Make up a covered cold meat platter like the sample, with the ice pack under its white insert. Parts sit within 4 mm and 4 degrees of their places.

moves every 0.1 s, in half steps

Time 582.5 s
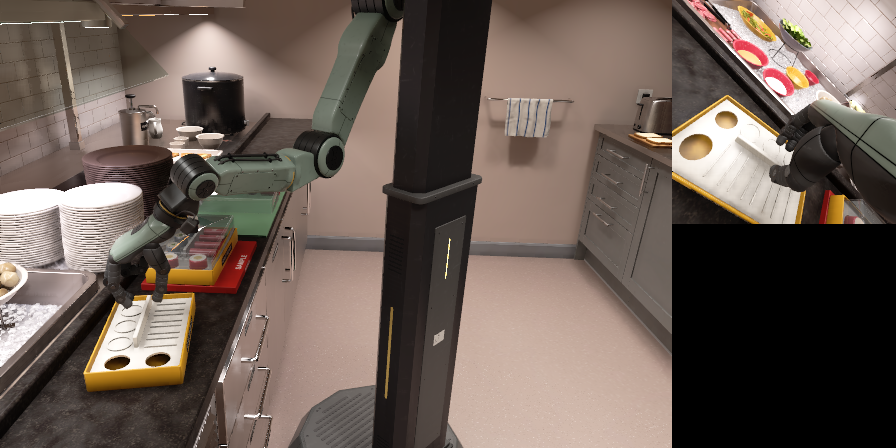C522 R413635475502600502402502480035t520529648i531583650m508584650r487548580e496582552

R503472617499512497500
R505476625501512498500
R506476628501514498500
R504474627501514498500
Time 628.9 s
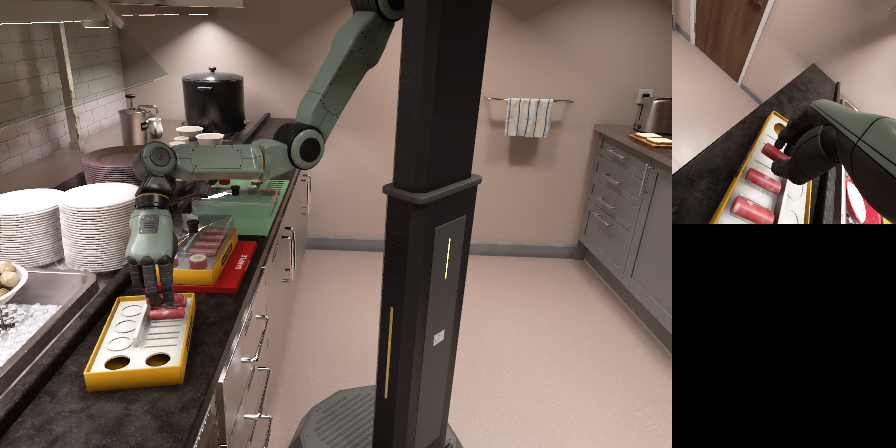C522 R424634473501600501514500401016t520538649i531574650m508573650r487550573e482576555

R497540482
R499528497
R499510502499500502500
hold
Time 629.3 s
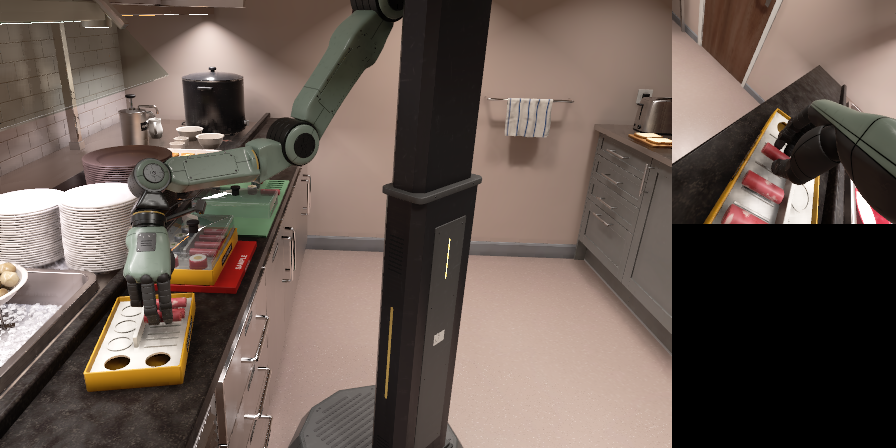C522 R424640470500600500517500401016t520538649i531574650m508573650r487550573e481574553

hold
hold
R500514500500498500500
R500526500500496500500
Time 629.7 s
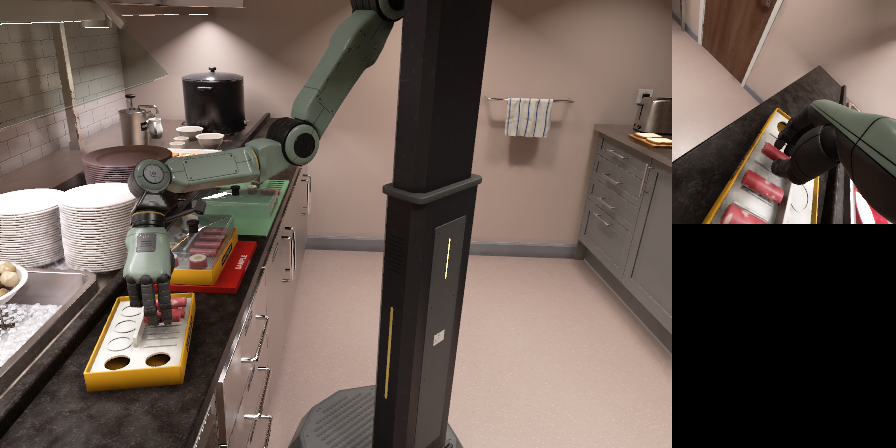C522 R424641470500600500518500402016t520538649i531574650m508573650r487550573e480574552

R500526500500496500500
R498520499
R500512500500498500500
hold
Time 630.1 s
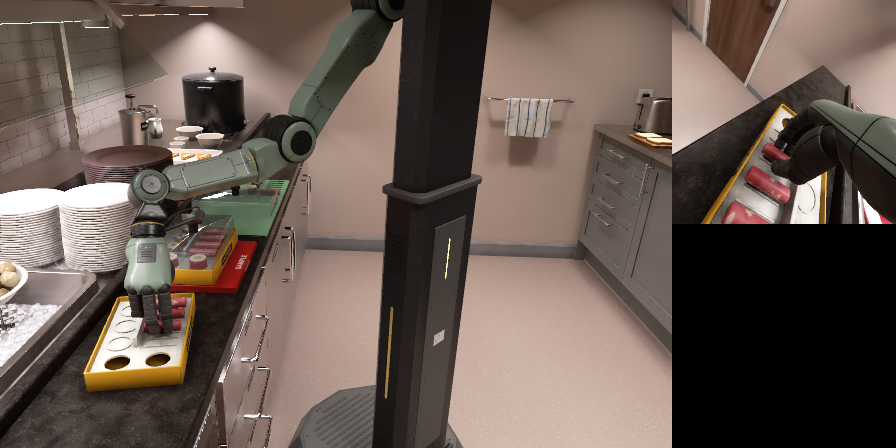C522 R424646470500600500520500402016t520538649i531574650m508573650r487550573e479572551

hold
hold
Rt500504499m500498499
Rt500501500i500499500m500499500
Rt500499500i500501500m500501500
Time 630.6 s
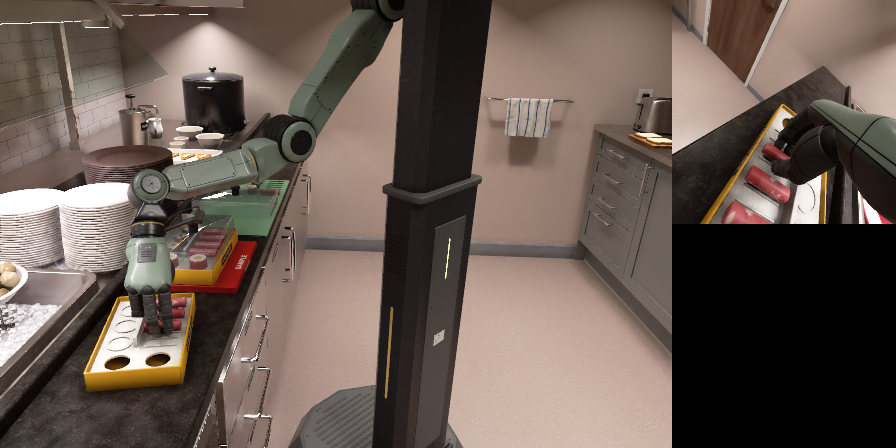C522 R424646470500600500520500402017t520538649i531574650m508573650r487550573e479572551

hold
Rt500499500i500501500m500501500
Rt500499500i500502500m500502500
Rt500497500i500504500m500503500
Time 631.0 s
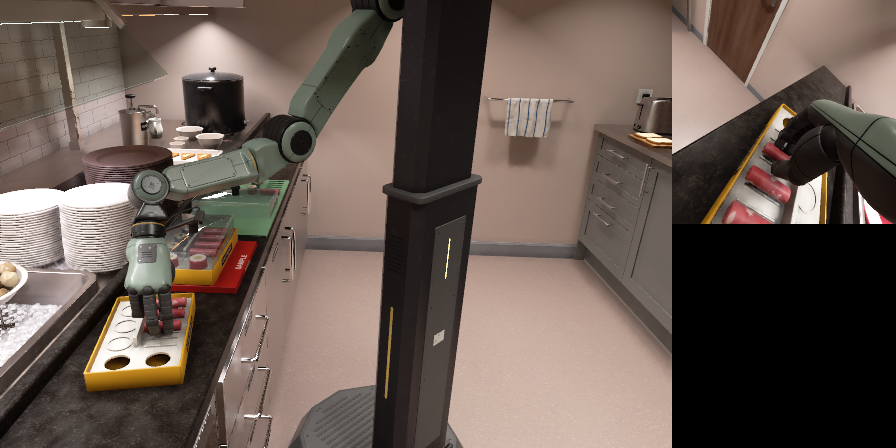C522 R424646470500600500520500402020t520536649i531576650m508575650r487550573e479572551

Rt500495500i500504500m500504500
Rt500497500i500502500r500500502
Rt500500499r500499504
Rr500499505
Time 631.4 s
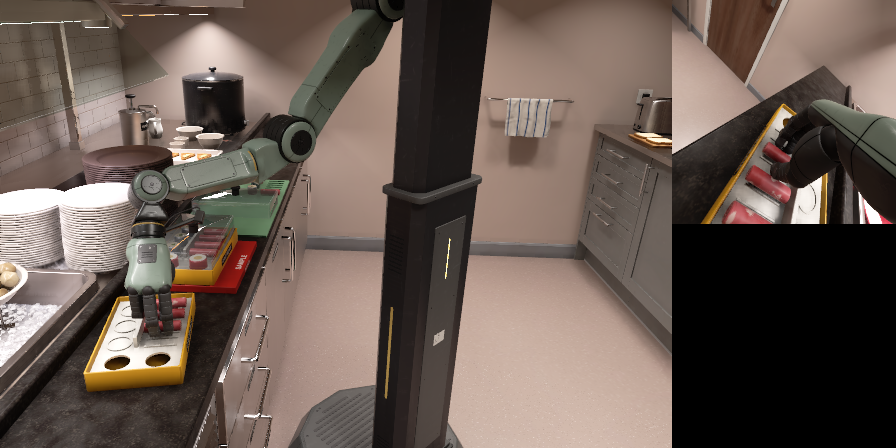C522 R424646470500600500520500402026t520533649i531579650m508578650r487549575e479572551

Rr500499504
Rr500500503
hold
hold
Rt500502500i500495499m500495499r500500501
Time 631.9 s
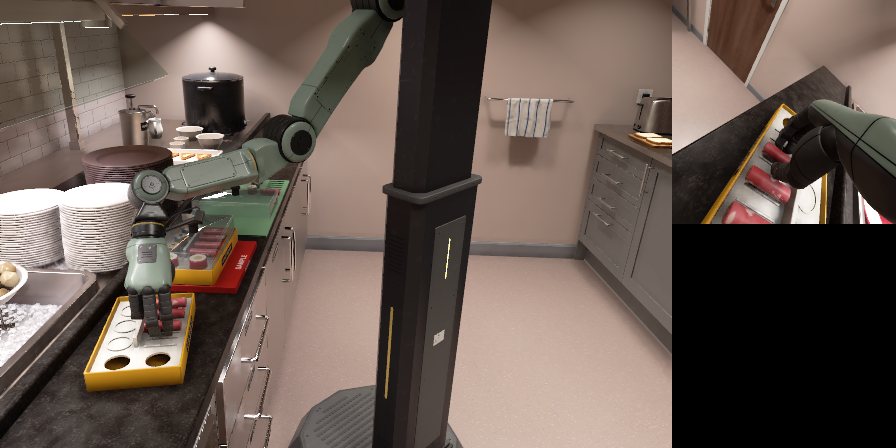C522 R424646470500600500520500402025t520534648i531578650m508578650r487549579e479572551

Rt500504500i500494499m500494499
Ri500494500m500494500
Rt500504500i500496500m500495500
Rt499500500i499500500m500500499
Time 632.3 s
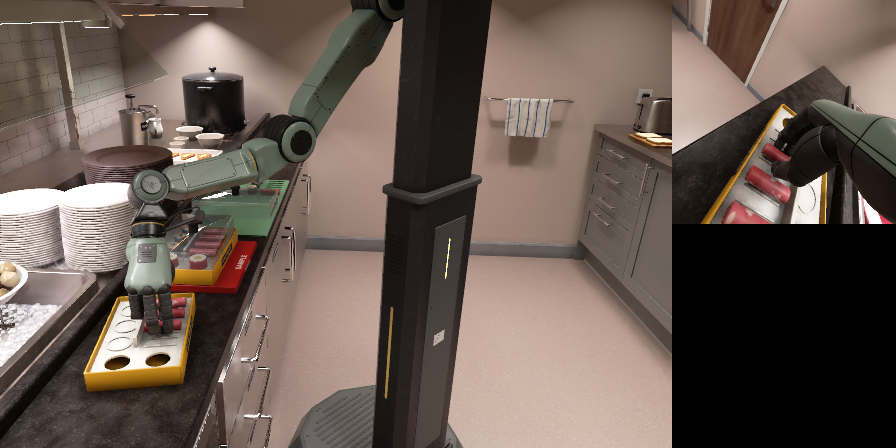C522 R424646470500600500520500402017t520536649i531573650m508572650r487549580e479572551

Rt500504499i499499499m500499499r500500498
Ri499500499r500500496
Rt501505499i500498500m500498500
Rr500500496
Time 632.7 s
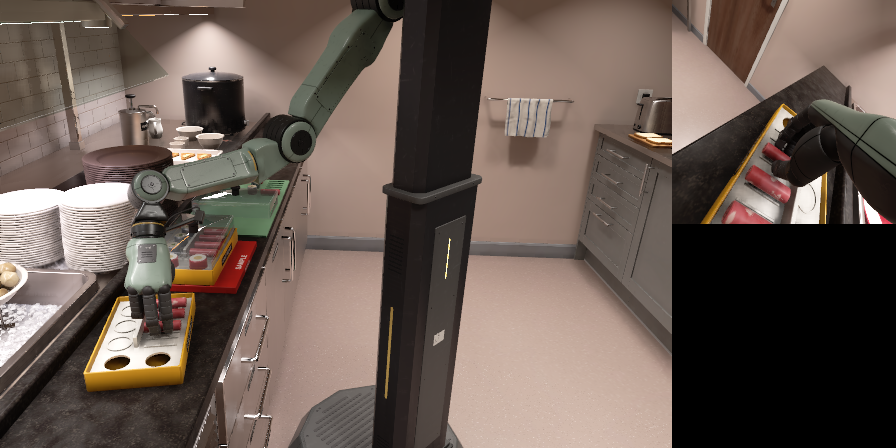C522 R424646470500600500520500402017t520537648i531573650m508573650r487549576e479572551

Rm500497499r500500497
Rt500504499r500501497
R500496500
R500490500
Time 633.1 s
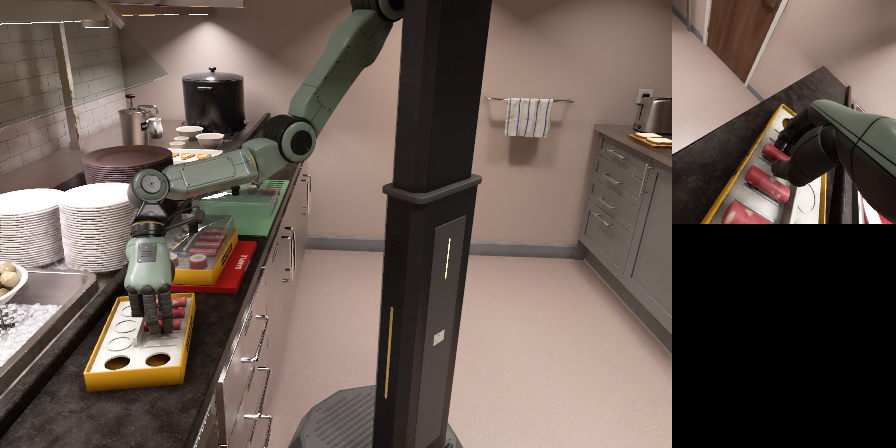C522 R424645470500600500520500402016t520537648i531573650m508572650r487550573e479573551

R501488503500502500500
R504490505500506500500
R504494505498506499500
hold
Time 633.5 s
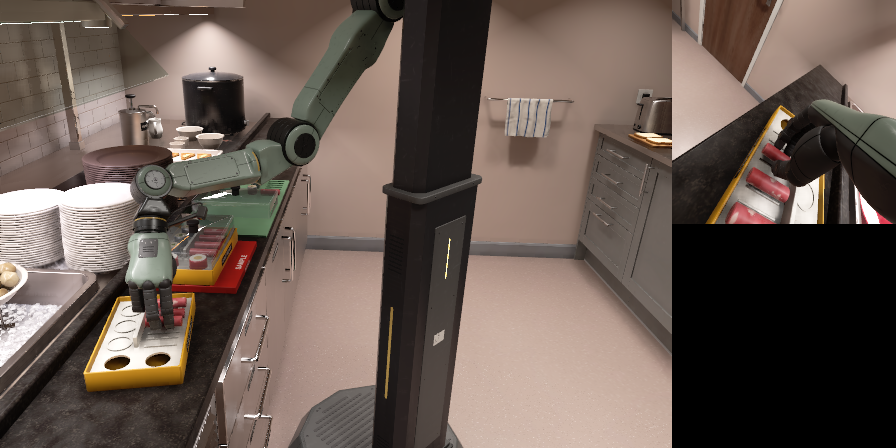C522 R424643471500600499517499401016t520537648i531573650m508572650r487550573e481574553

hold
R500500500
hold
hold
R500504500
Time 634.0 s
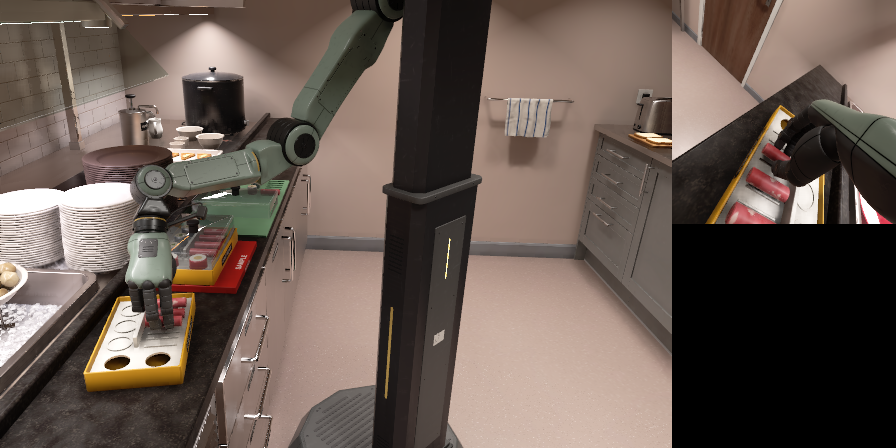C522 R424643471500600499517499401016t520537648i531573650m508572650r487550573e481575553

R500510500
R500510500
R500510500
hold
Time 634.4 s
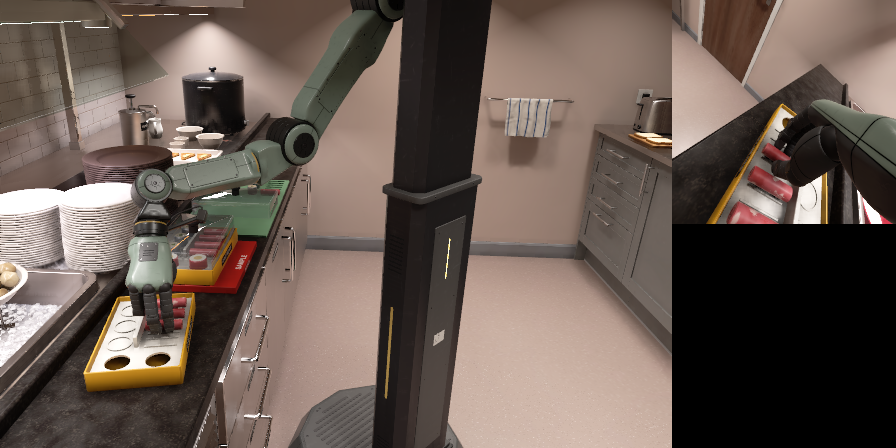C522 R424646471500600499517499401016t520537649i531573650m508572650r487550573e480574553

hold
hold
hold
Rt500502500i500499500m500499500
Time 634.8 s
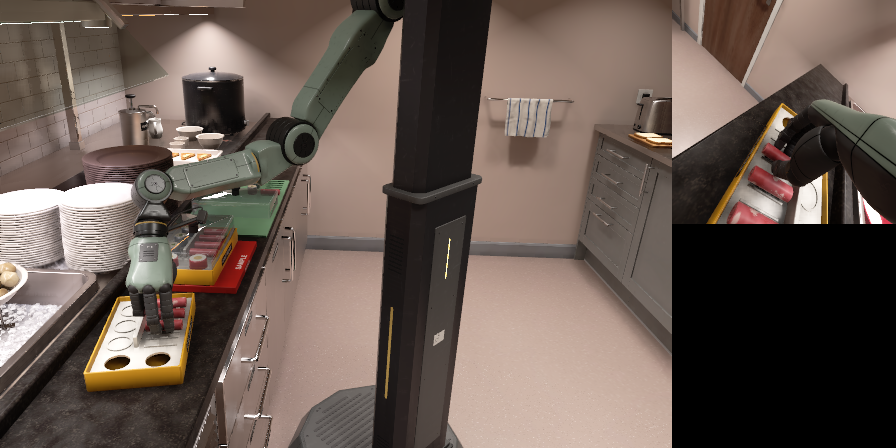C522 R424646471500600499517499401016t520537649i531573650m508572650r487550573e480574553

Rt500501500i500500501m500500501
Rt500499500i500501500m500501500
hold
Rt500499500i500502500m500502500
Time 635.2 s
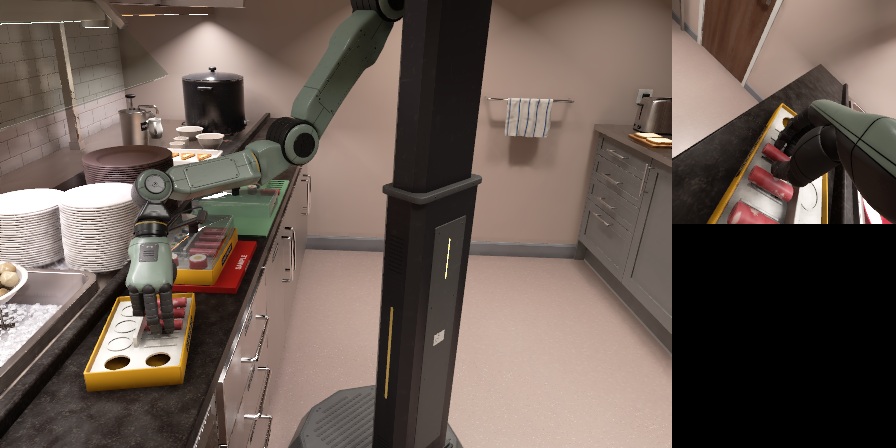C522 R424646471500600499517499401019t519535649i531574650m508573649r487550573e480574553

Rt500499500i500502500m500502500
Rt500497500i500503500m500504500
Rm500504500
Rt500499500m500503500r500500501
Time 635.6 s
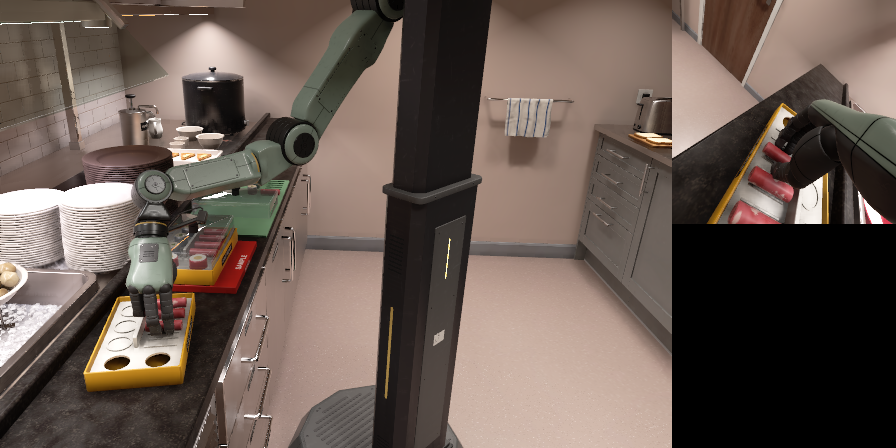C522 R424646471500600499517499401024t519533649i531577650m508577649r487550573e480574553

Ri500501500
Rt500501500i500502500r500499502
Ri500501500r500499504
Rr500499504
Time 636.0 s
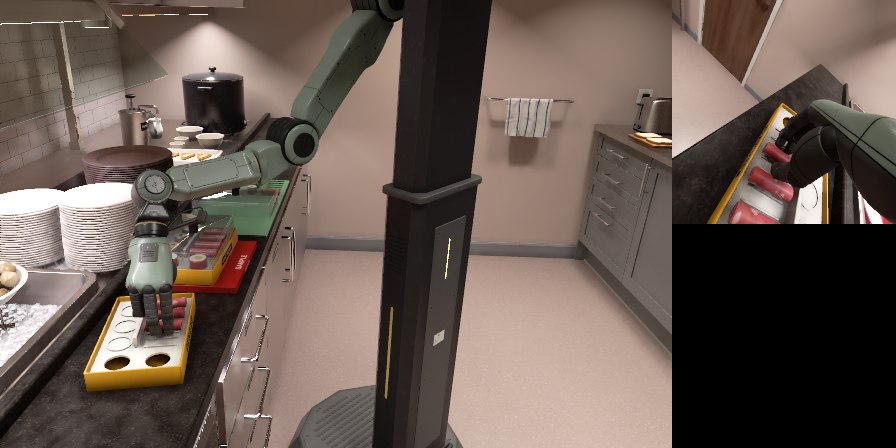C522 R424646471500600499517499401025t519534649i531578650m508577649r487549576e480574553

Rr500500504
hold
R500490500r500500502
R500470500
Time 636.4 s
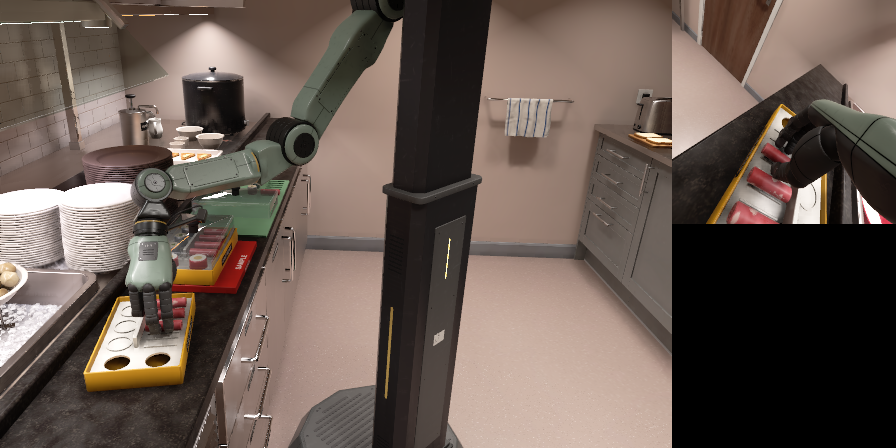C522 R424644471500600499517499401025t519534649i531578650m508577649r487548579e480574553

R502456508502502501500
R503450523502508501500
R504456543500518500500
R507464561501526498500
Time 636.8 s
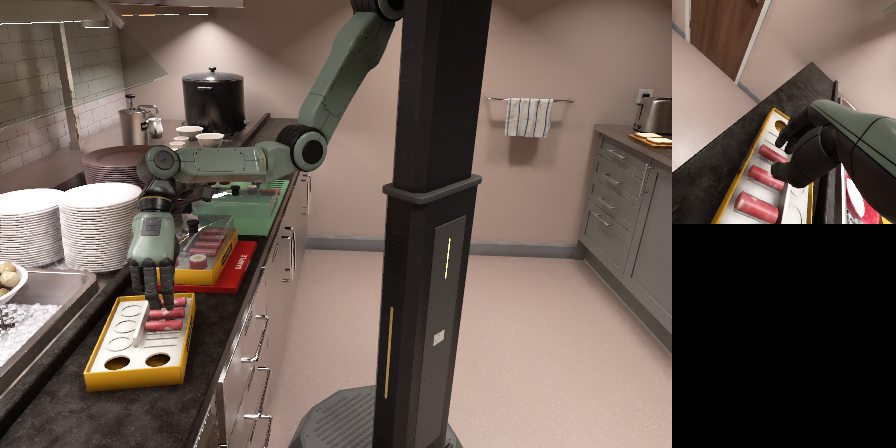C522 R425634477500600499507499400025t519534649i531578650m508577649r487548580e485579558

R509472573501530498500
R510478583501534498500
R512482594504538498500
R513482604504544498500
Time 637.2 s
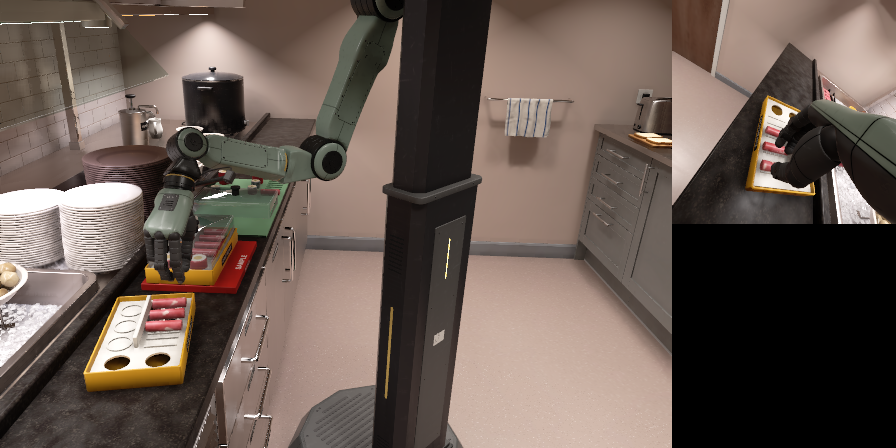C522 R427629497501600500480500402025t519534649i531578650m508577649r487548580e497588571

R513480616503548499500
R517478625503550499500
R518478628502552497500
R518482628502554497500
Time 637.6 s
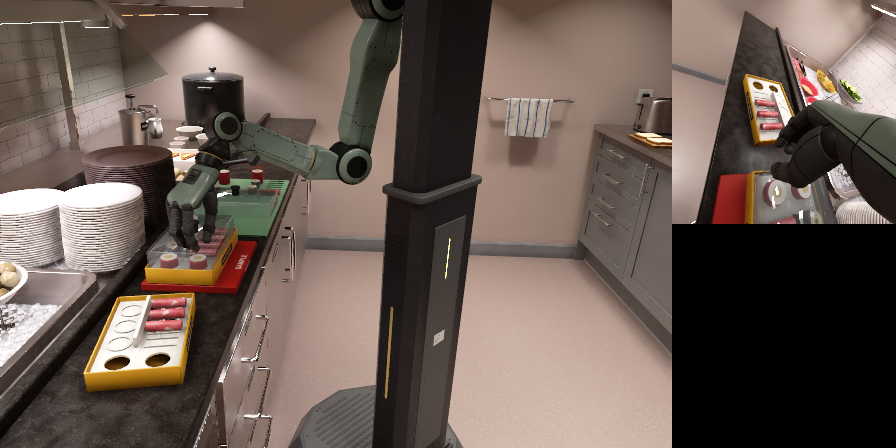C522 R431624524502600500444501417025t519534649i531578650m508577649r487548580e514595584

R516484627504554498500
R514486626506554499500
R512490629507554497500
R511494631505554496500
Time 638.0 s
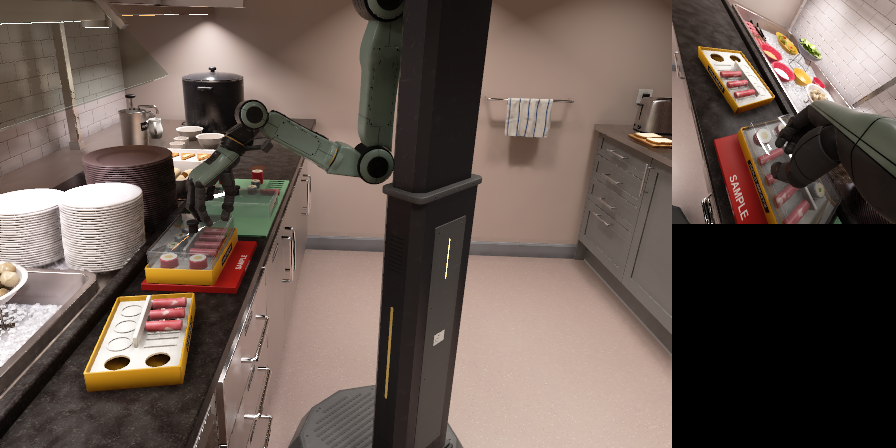C522 R434620552504600500415503447025t519534649i531578650m508577649r487548580e530596592

R507498631505556496500
R505502630507556497500
R505506630507556497500
R505508630505556496500
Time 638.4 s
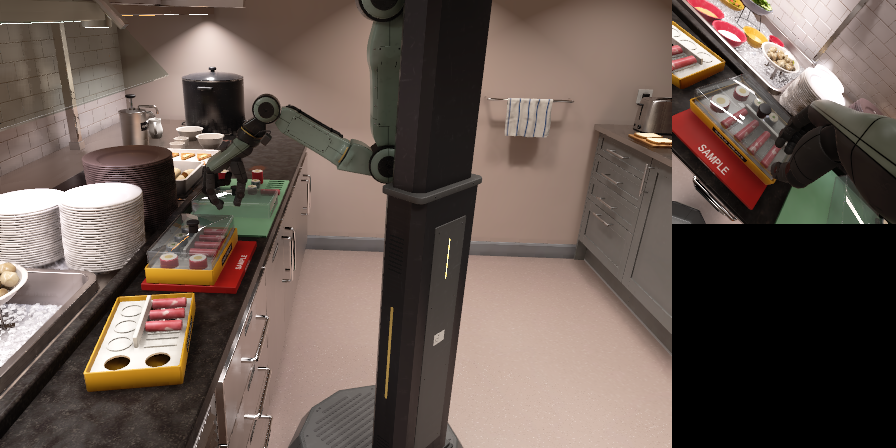C522 R435621581506600500401506487025t519534649i531578650m508577649r487548580e539596593

R504510631505556496500
R506512632505556496500
R507514631504556498500
R507514631504558498500
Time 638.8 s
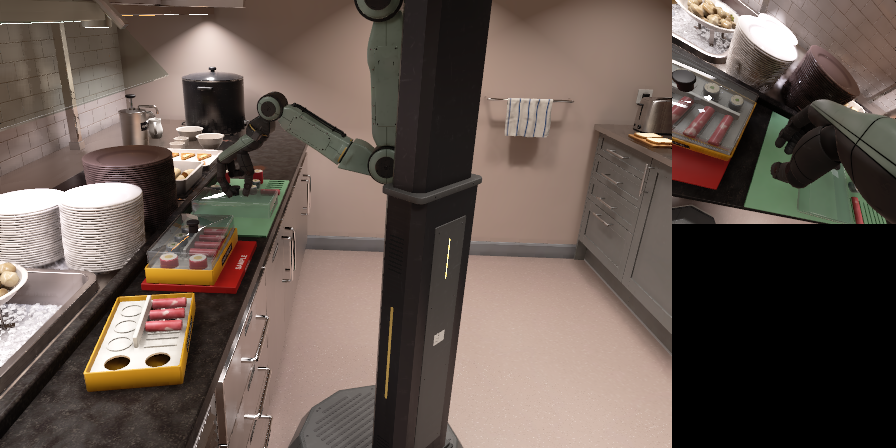C522 R437623609508600497405509529025t519534649i531578650m508577649r487548580e540596590

R508514632506558499500
R511514631504556500500
R514516630504556500500
R514518630506556501500
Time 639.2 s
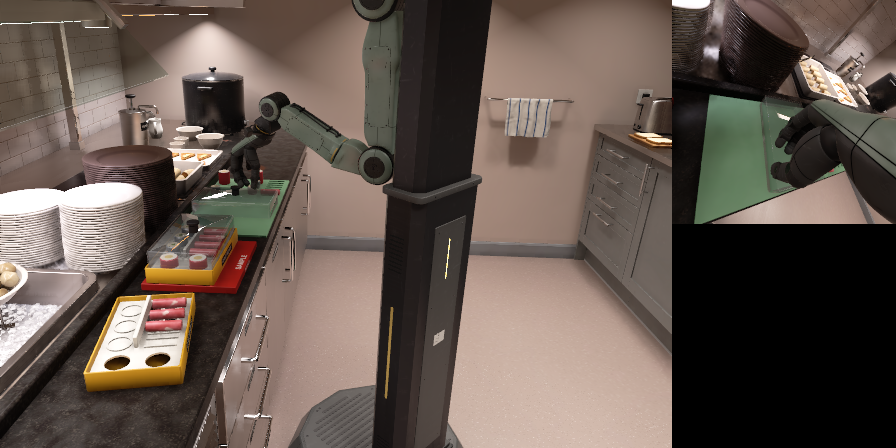C522 R439626638506600495426508566025t519534649i531578650m508577649r487548580e535596590

R514518630506554501500
R515520629506554501500
R515522629506554501500
R516526627506554501500
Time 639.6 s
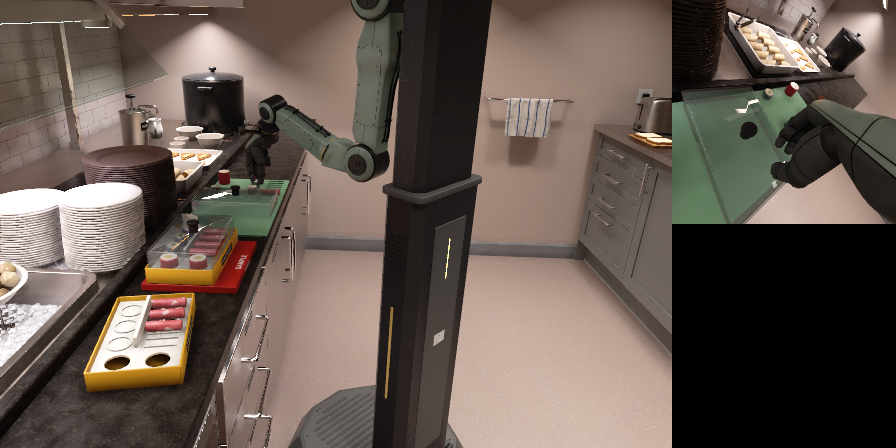C522 R442631666503600495459506591025t519534649i531578650m508577649r487548580e526596595

R519532626506552501500
R518538619507548500500
R514540603507542500500
R510536583507534500500
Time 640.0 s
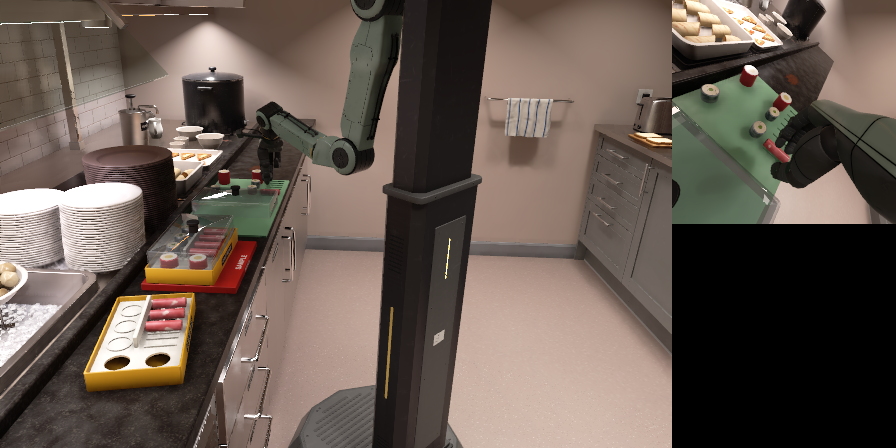C522 R446639690501600497492503600025t519534649i531578650m508577649r487548580e517595604

R508528559506524501500
R506520539504516500500
R505512519503508499500
hold
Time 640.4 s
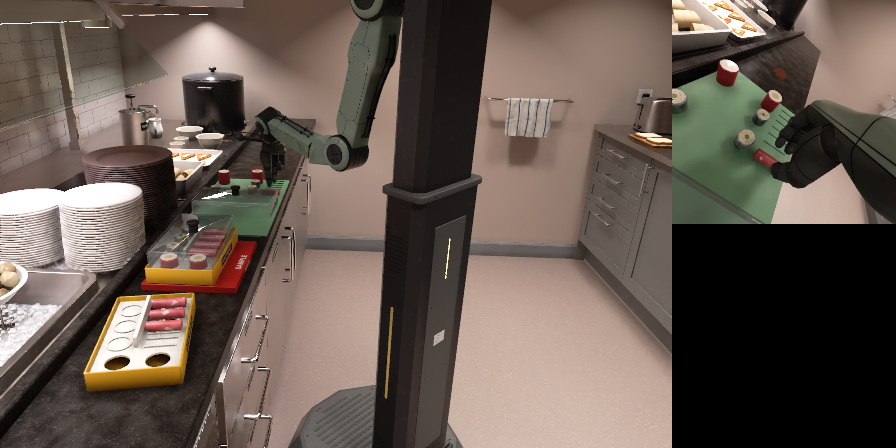C522 R447642698500600499502501600025t519534649i531578650m508577649r487548580e513593609

hold
hold
hold
R498512499
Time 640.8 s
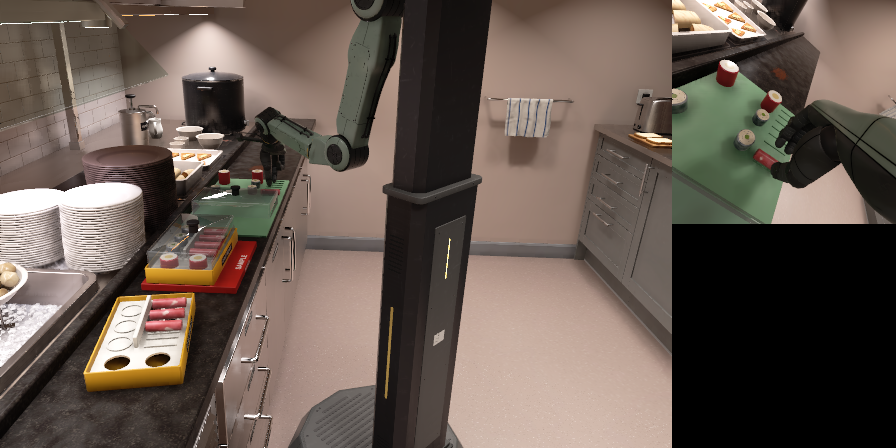C522 R447643698500600500502500600025t519534649i531578650m508577649r487548580e513593608

R498526499
R499532497
R499532497
R500526500
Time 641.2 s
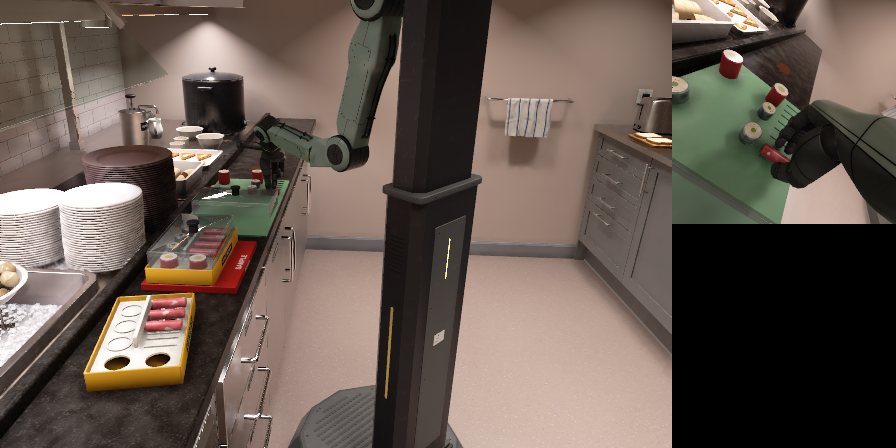C522 R447650697500600499502501600025t519534649i531578650m508577649r487548580e513594608

R500518500502500501500
R500510500
hold
hold
Rt500502500i500497500m500499501
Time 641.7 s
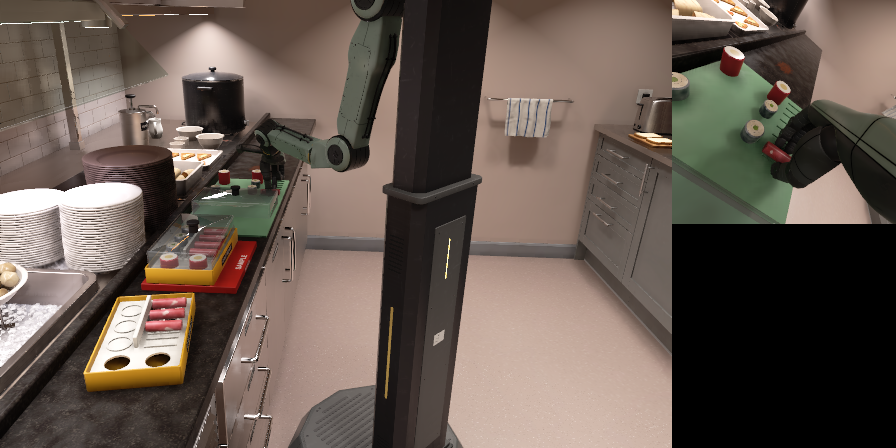C522 R446651697500600500502500600025t519534649i531578650m508577649r487548580e513594608

Rt500505500i500493500m500496501
Rt500505500m500495500
Rt500505500m500500499
Rt500501500m500497499
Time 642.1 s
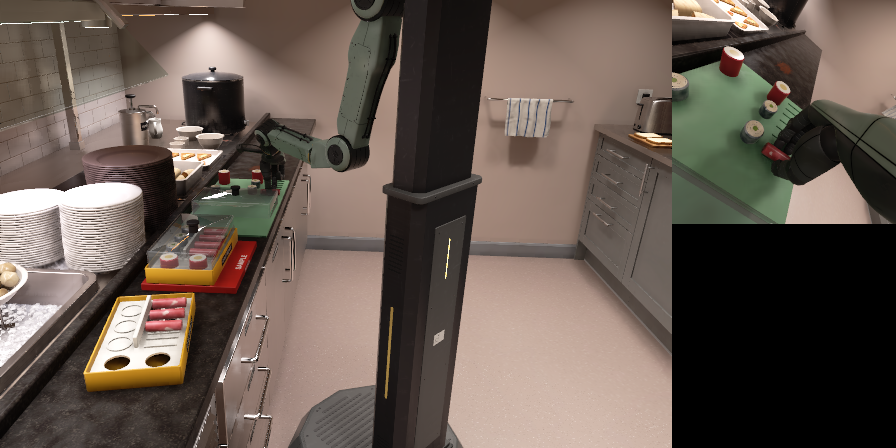C522 R447651697500600500502500600018t519538649i531574651m508576650r487548580e513594608

Rt500504498i499495498m500496498r500500498
Rr500500496
hold
Rt501504499m500498500r500500496
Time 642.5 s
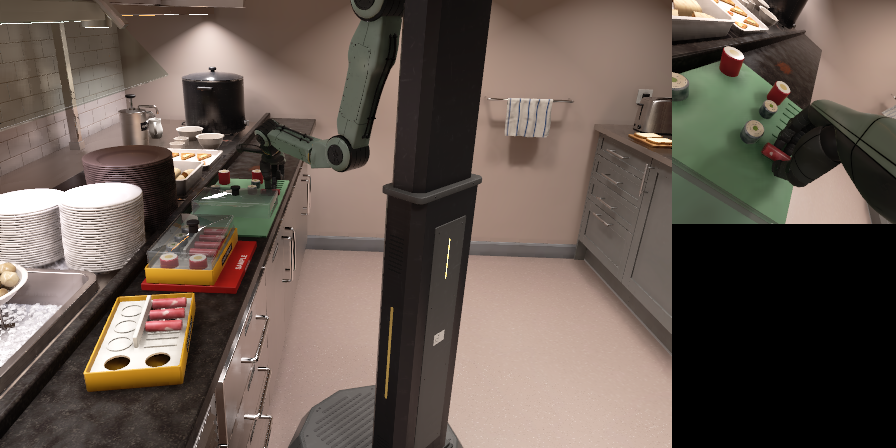C522 R447651697500600500502500600017t519538648i531573650m508574649r487548576e513594608

hold
Rr500501497
R501496498
R501480498
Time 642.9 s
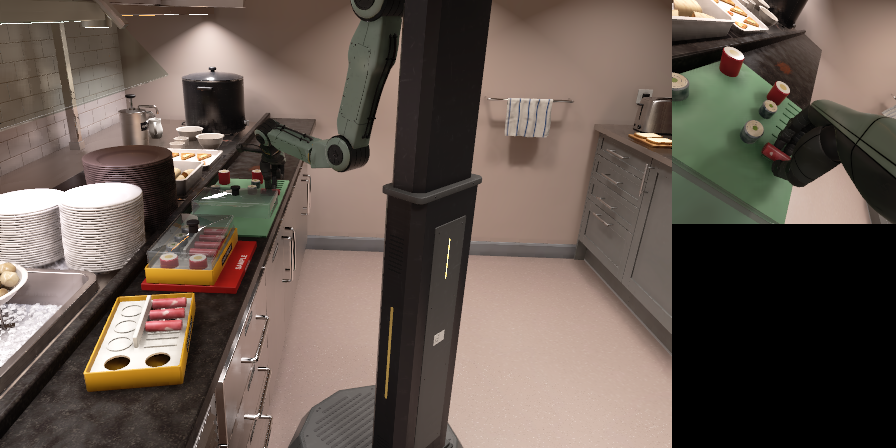C522 R447651697500600500502500600016t519537648i531573650m509574650r487549573e513594608

R499462494500498500500
R496446479500490500500
R494438456500482500500
R488440424498468499500
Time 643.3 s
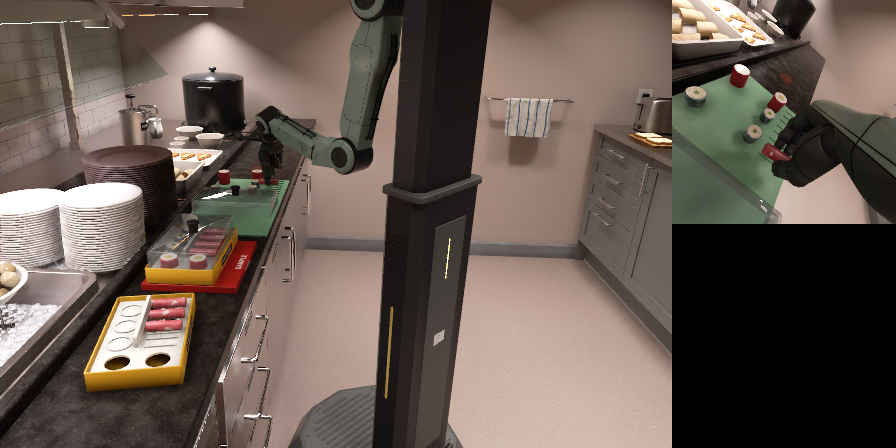C522 R445638690500600501491499600016t519537648i531572650m508574650r487549573e516594605

R484446396498456499500
R482456381497452501500
R479464377496450500500
R479472374495448497500
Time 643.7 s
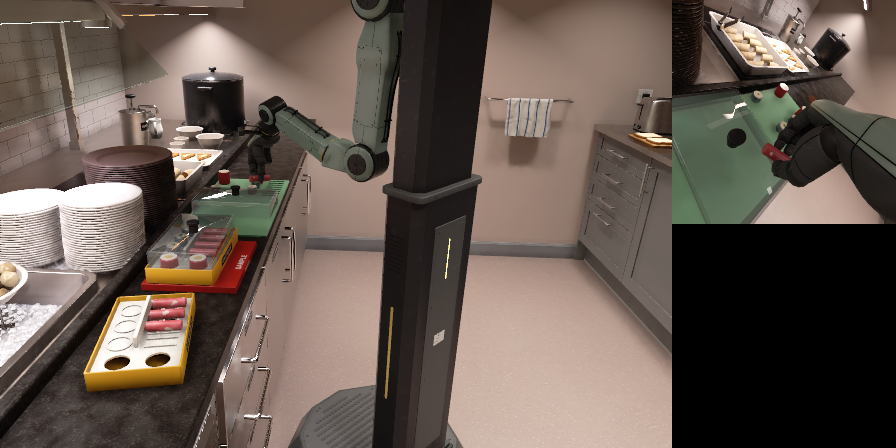C522 R441629664501600500456501590016t519537648i531572650m508574650r487549573e526596595

R480480373495448497500
R480486373495448497500
R481488371496448495500
R483490370496448495500
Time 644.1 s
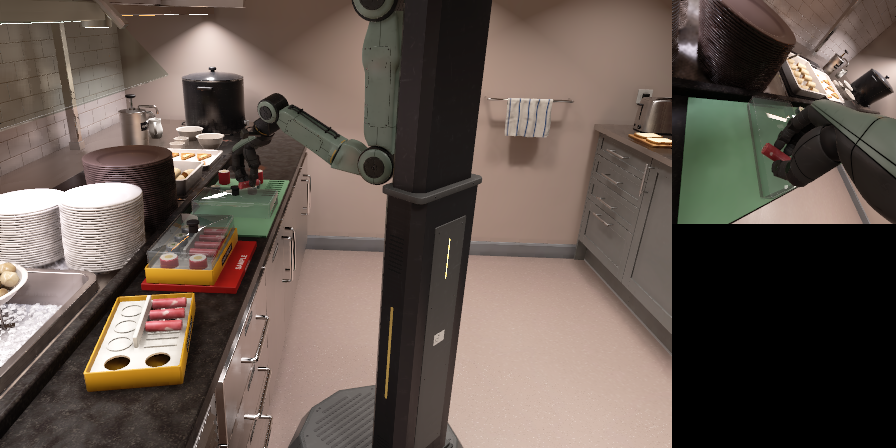C522 R437625636505600500425504566016t519537648i531572650m509574650r487549573e535596590

R486492370495448497500
R489492369495448497500
R489492369497446498500
R491492370496446500500
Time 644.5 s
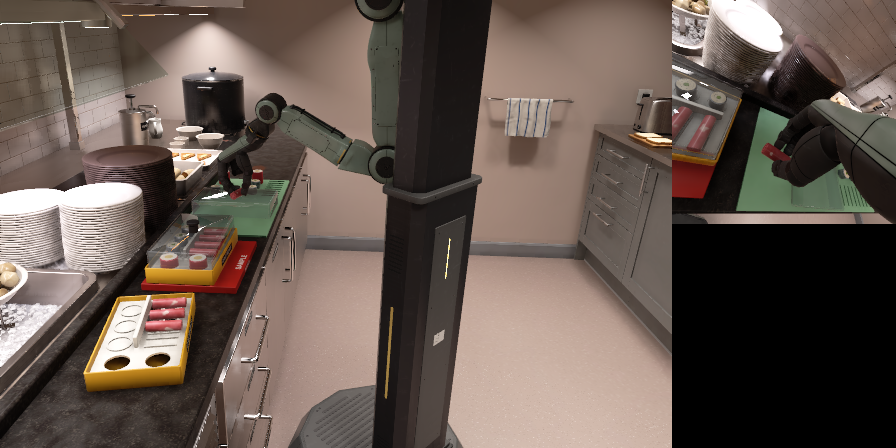C522 R435623607507600502405506531016t519537648i531572650m509574650r487549573e540596590

R493490369494446501500
R494490368496446502500
R494492368496446502500
R495494370494446501500
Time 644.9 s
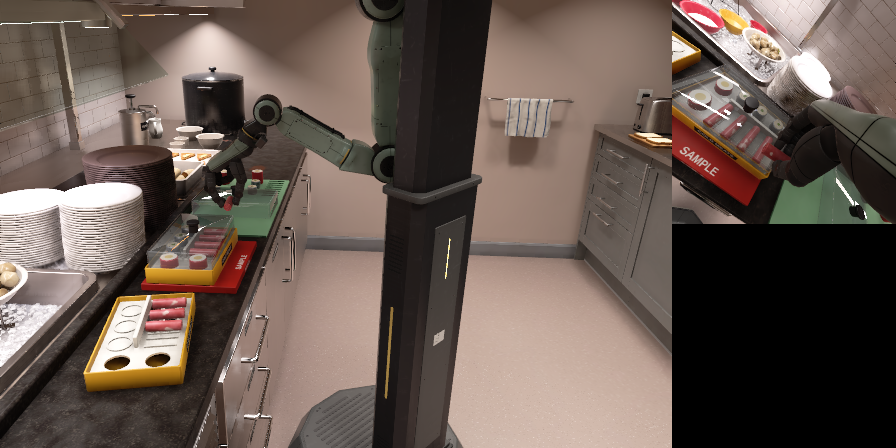C522 R434621578505600503401505491016t519537648i531572650m509574650r487549573e540596593

R496496369494446501500
R494498368494446501500t501505499i500497499m499498499
R494500368494446501500
R493504369494446501500
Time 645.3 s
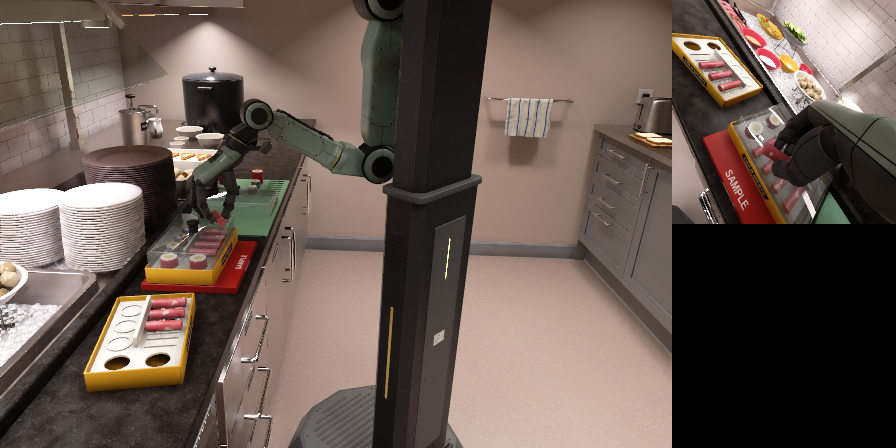C522 R433621549503600503413504451016t519537648i531572650m508573650r487549573e532596593

R492506368494446501500
R490508367494448501500
R489510369494448501500
R486514370494448501500
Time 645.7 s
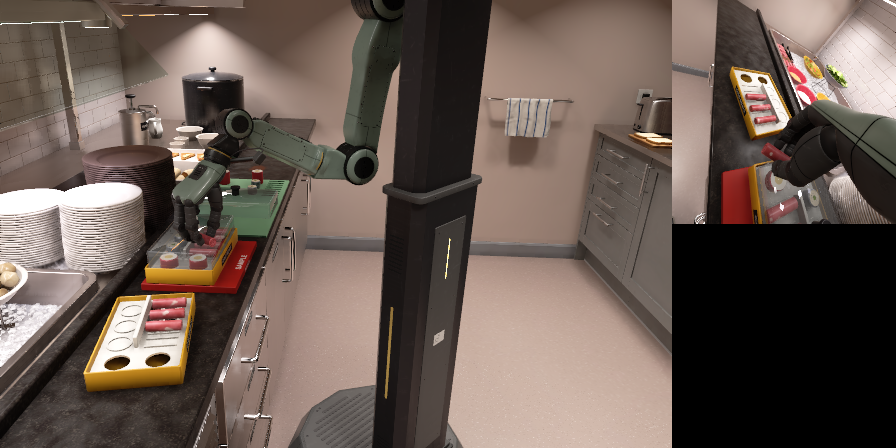C522 R431623521501600502439502421016t519537648i531572650m508573650r487549573e518595586

R486516370496448500500
R486516370497448501500
R485514371497450501500
R488512378496454500500
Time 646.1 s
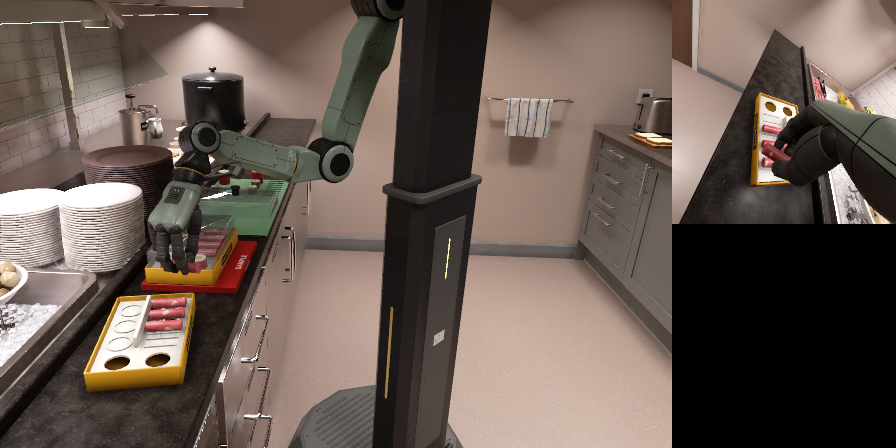C522 R428627492500600502473502404016t519537648i531572650m508573650r487549573e502590572

R490512386496456500500
R492512399497462501500
R491514412497466501500
R493514420496468500500
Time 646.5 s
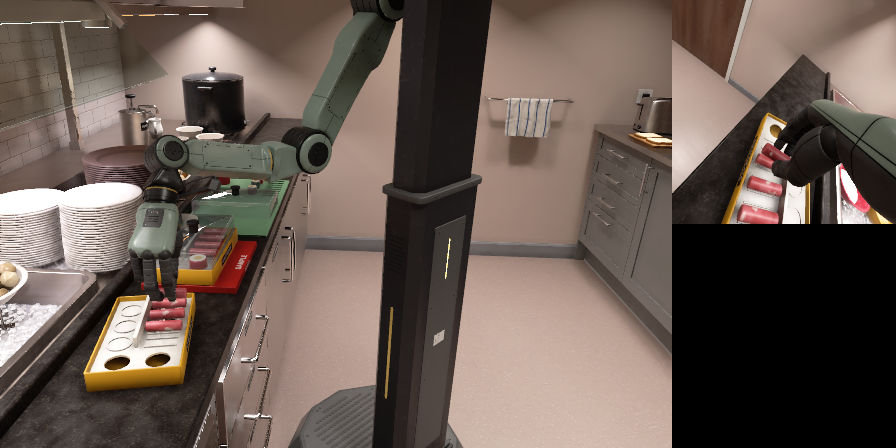C522 R427630471500600501502501400016t519537648i531572650m508573650r487549573e488580557

R495520429496474500500
R496530441497480501500
R497538458499484502500
R499538478
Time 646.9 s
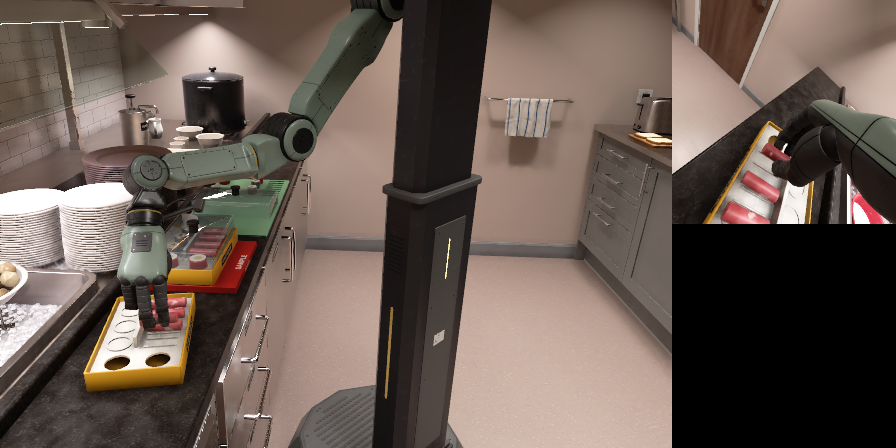C522 R426637460500600501517501401016t519537648i531572650m508573650r487549573e480570546

R499530494497498501500
R499514502
R499504502
hold
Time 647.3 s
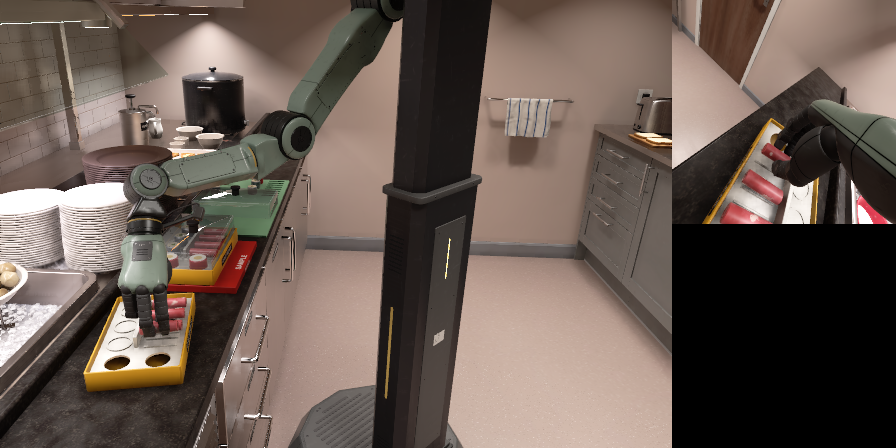C522 R426640460500600500517500402016t519537648i531572650m508573650r487549573e479569546

hold
hold
hold
R502512501
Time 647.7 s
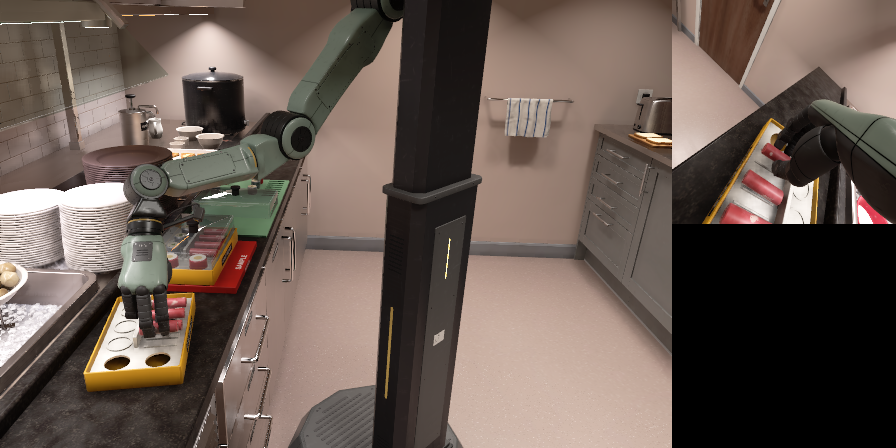C522 R426640459500600500517500401016t519537648i531572650m508573650r487549573e479569546

R502524501
R500526500
R500522500
hold
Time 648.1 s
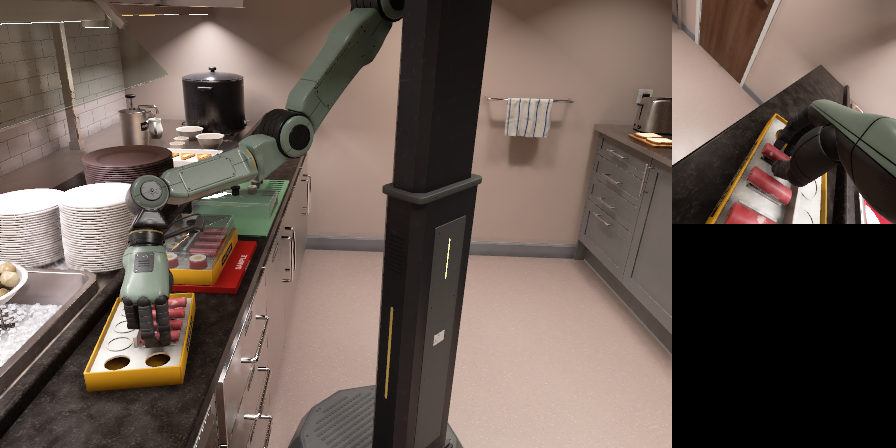C522 R426646460500600500517500401016t519537648i531572650m508573650r487549573e478568545

hold
hold
hold
R500502500t500504500i499498500m500499500
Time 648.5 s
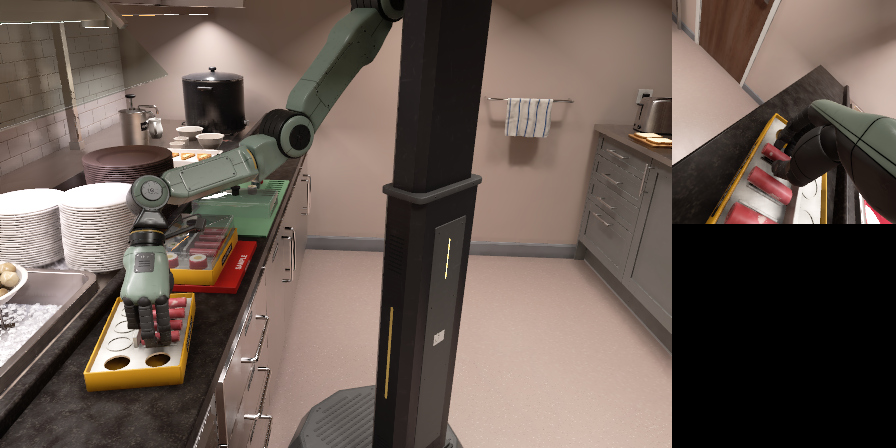C522 R426646460500600500517500401016t519537648i531572650m508573650r487549573e478568545

Rt500501500i500499500
Rt500499500i500500499m500501500
Ri500501500
Rm500502500
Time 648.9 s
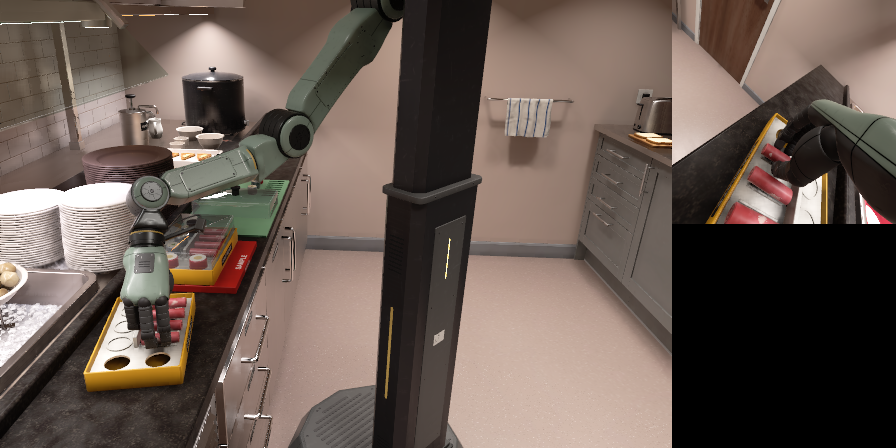C522 R426646460500600500517500401019t519536649i531573650m508574650r487549573e478568545

Rt500499500i500502500
Rt500498500i500502500m500502500
Rt500497500m500502500
Rt500499500i500503500m500502500r500500502
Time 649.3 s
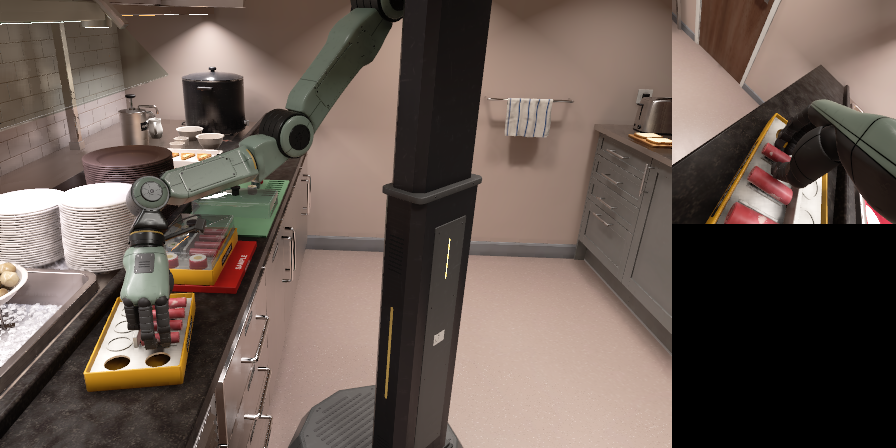C522 R426646460500600500517500401023t519534649i531575650m508576650r487549573e478568545

Rr500499504
Rm500501500r500499505
Rr500499504
Rr500500503
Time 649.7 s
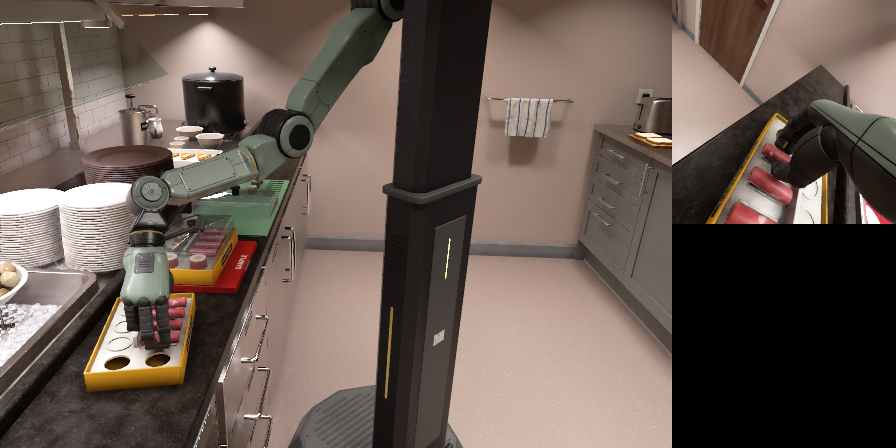C522 R426646460500600500517500401024t519534649i531577650m508578650r487548578e478568545

hold
hold
R500480500r500500501
R501460503
R499452516500504500500
